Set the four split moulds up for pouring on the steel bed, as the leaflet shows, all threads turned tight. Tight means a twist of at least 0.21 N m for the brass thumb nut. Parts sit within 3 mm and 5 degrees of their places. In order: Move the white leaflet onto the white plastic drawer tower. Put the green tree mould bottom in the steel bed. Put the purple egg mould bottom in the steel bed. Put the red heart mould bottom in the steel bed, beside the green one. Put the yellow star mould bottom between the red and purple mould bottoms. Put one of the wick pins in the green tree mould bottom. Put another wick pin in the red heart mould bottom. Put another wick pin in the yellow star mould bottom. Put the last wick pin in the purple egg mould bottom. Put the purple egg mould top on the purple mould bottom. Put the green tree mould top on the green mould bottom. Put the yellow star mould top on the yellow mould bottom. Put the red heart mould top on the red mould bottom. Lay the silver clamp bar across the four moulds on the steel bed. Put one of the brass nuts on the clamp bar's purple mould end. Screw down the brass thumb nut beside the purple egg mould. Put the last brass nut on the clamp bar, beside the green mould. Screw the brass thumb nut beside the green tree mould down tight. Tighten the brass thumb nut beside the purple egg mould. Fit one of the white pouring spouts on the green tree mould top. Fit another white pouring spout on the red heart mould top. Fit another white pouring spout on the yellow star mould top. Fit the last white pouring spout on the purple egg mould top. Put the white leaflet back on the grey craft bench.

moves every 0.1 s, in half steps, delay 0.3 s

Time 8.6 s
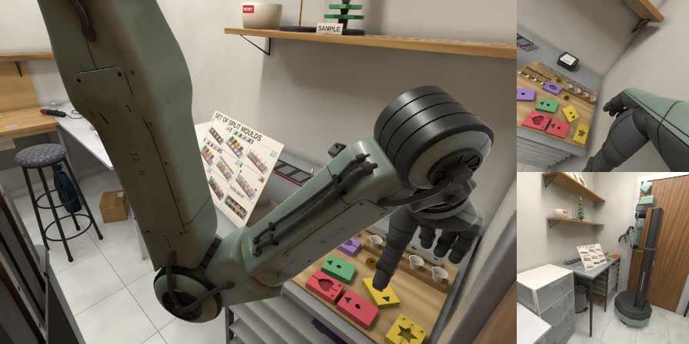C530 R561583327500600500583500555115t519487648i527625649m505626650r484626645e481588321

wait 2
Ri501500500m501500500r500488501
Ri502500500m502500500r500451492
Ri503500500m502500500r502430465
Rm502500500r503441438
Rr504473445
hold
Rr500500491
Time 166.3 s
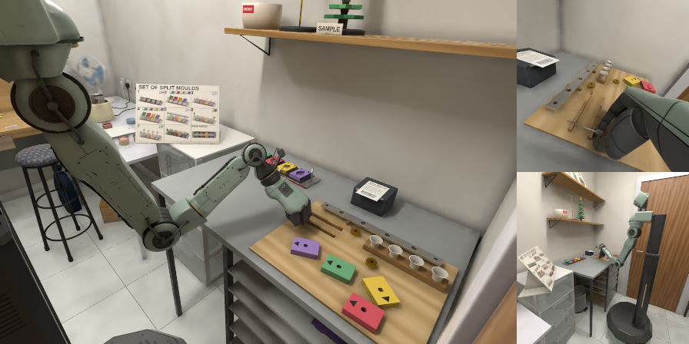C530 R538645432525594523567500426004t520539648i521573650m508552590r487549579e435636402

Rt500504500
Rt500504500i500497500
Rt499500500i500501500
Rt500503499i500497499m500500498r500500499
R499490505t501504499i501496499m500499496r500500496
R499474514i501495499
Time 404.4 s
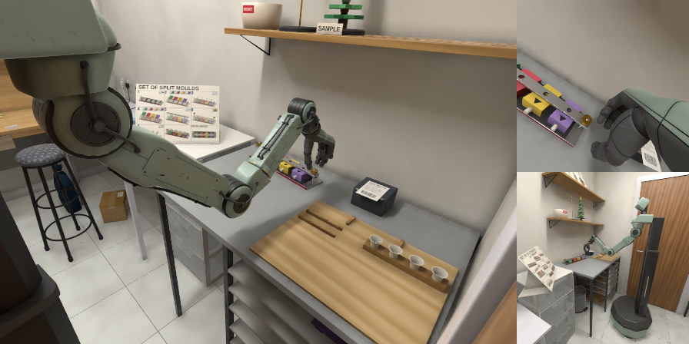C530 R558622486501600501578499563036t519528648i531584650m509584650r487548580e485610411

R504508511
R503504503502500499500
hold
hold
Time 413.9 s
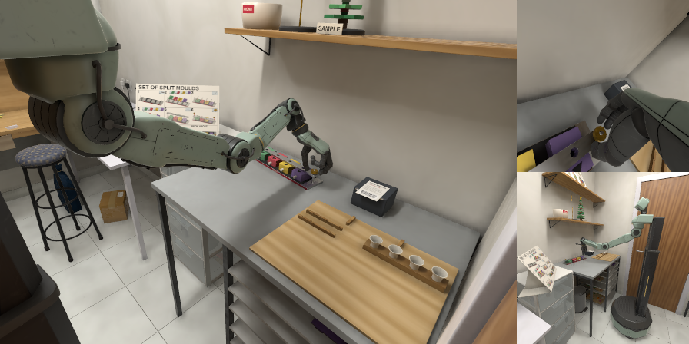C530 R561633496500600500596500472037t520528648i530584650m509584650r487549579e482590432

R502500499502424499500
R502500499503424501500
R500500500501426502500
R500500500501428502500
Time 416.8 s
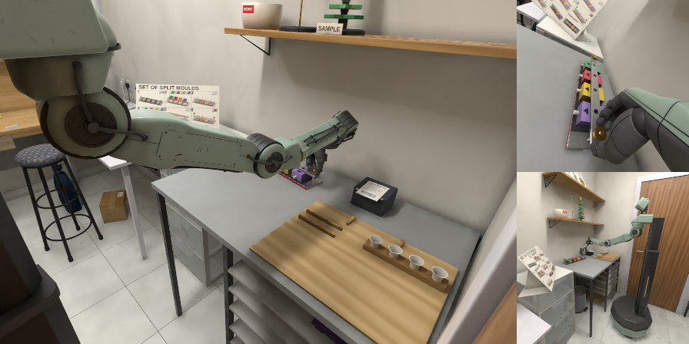C530 R561634496500600500480500598028t520531649i530578650m509578650r487549579e505583415

R498502501500558500500t501506499i500498499m499498499
R500502500499558498500t502516496i499494498m499493497r500500497
R499502498499560498500t503526492i498489496m499488494r500500496
R498500501500560500500t503527491i498488496m499486494
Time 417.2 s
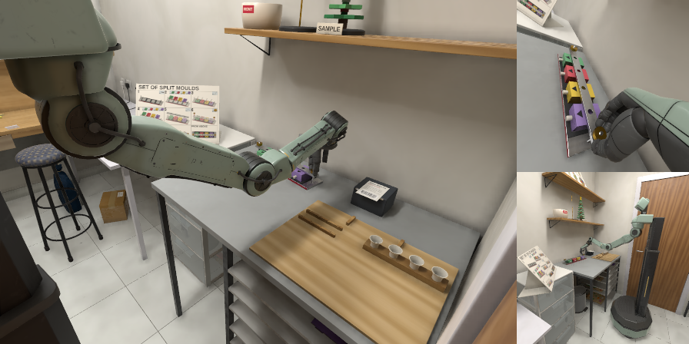C530 R561634496499600500514500599023t519532649i531574650m509575651r487549579e499595412

R500500500500560500500t504527491i498486496m499485494r500500497
R501500502497558499500r500500497
R501500502497558499500r500500497
R500500500497560499500r500501497
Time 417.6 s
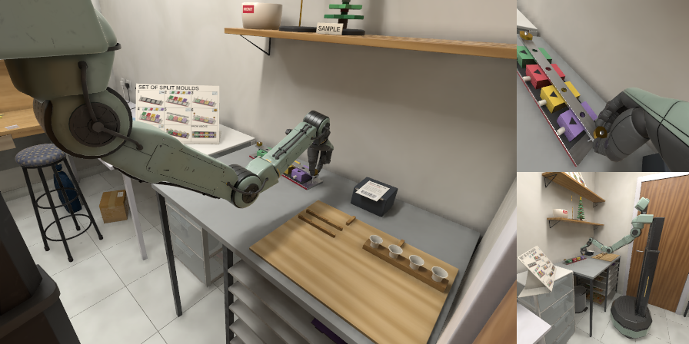C530 R561634496499600501556500583019t518536648i531573649m508574650r487549576e490605412

R498500501497560499500r500501497
R498500501497560499500
R498500501500560500500t505527491r500501497
R500500500500560500500
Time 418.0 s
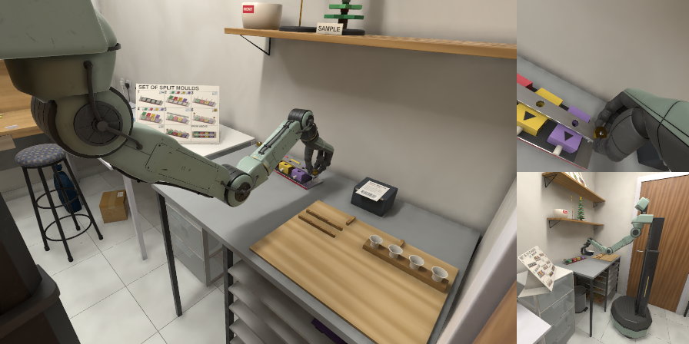C530 R561634496500600500587500550018t518536648i531572650m507574650r487549572e484606416

R498500501498558501500
R498500501498558501500t506527491i497487495r499501499
R498500501498558501500
R498500501498556501500
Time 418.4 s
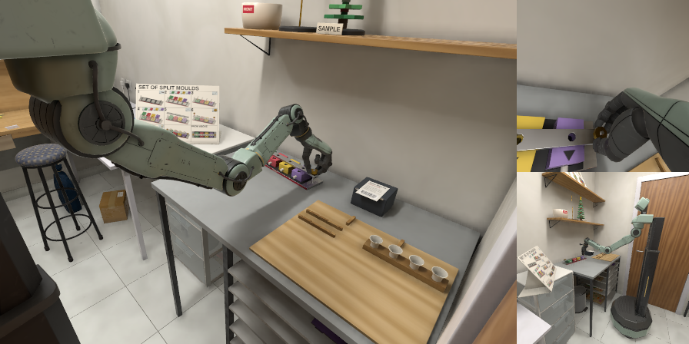C530 R561634496500600501600500507018t518536648i531572650m507574650r487550568e481602422

R498500501498544501500
R498498501498528501500
R498498501498514501500
hold
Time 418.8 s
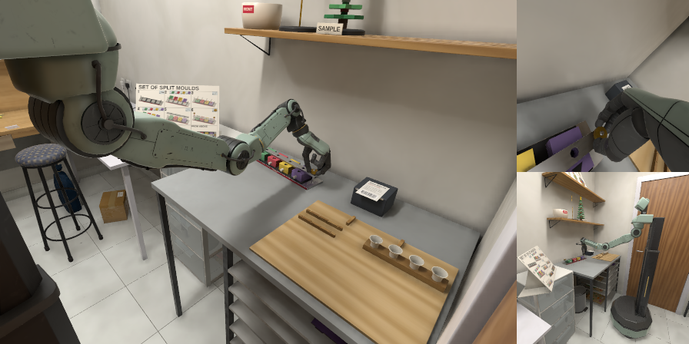C530 R561634496500600501594500465018t518536648i531572650m507574650r486551568e482591431

hold
Rt506522493i498489496m500489495
Rt502508498i499496499m500496498
Rt500499500i500501500m500501500
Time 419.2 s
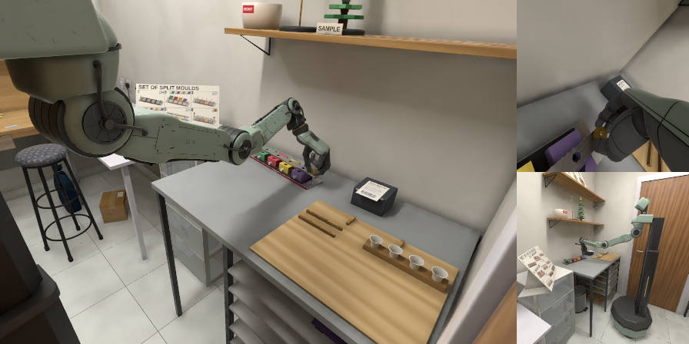C530 R561634496500600500590500457018t518536648i531572650m507574650r486551568e484584434

hold
Rt500499500
Rt500499500i499500500m500500499
Rt500497500i500502500m500502500
Rt501494500i500508500m500507500r500499503
Ri500510499m501509499r500499506
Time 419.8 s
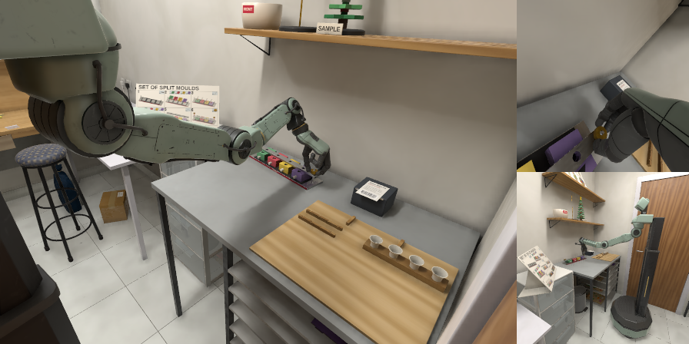C530 R561634496500600500590500457022t517534649i531575650m507576651r486551568e484584435

Rt502497500m501506499r501499506
Ri500502500m501502500r501499507
Rm500499500r500499506
Rr500499505
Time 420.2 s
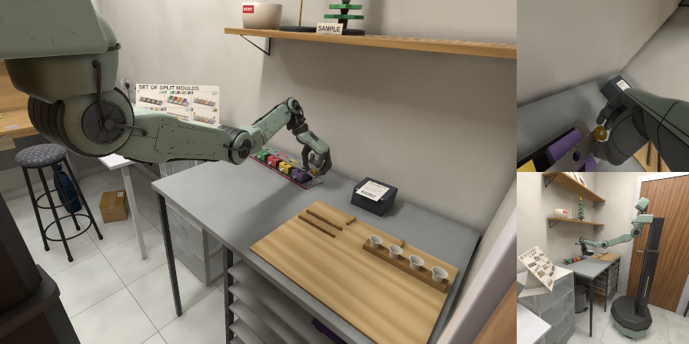C530 R561634496500600500590500457036t518528649i531583650m508584650r486550572e484584435

Rm500499500
R500500500500498500500
R500498500500482500500
R500496500500464500500
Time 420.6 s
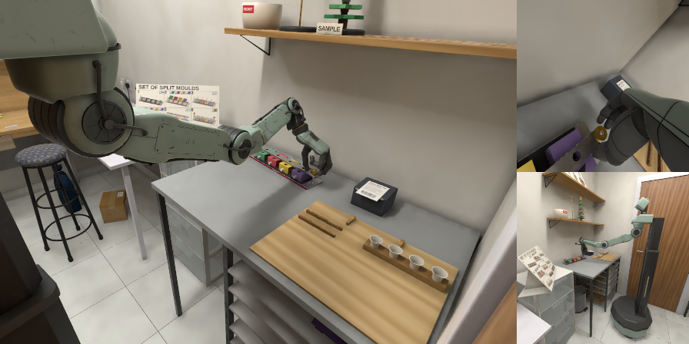C530 R561634496500600500590500457036t519528648i531584650m508584650r486549579e484584435

R499496498500450500500
R501496497500438500500
R502500499501428502500
R500500500503426501500
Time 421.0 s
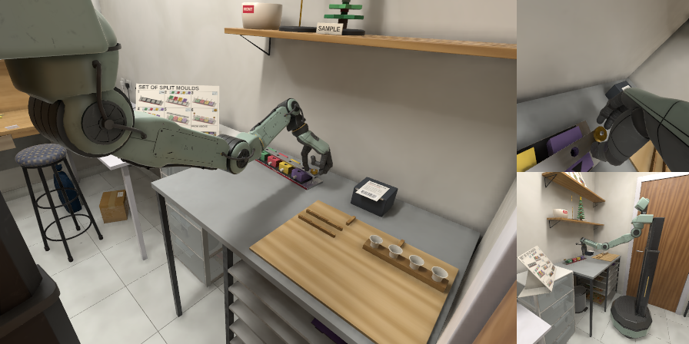C530 R561633496500600500597500474036t519528648i531584650m508584650r487549580e482590432

R500500500502426499500
R500500500502424499500
R500500500501426502500
R501500497501428502500
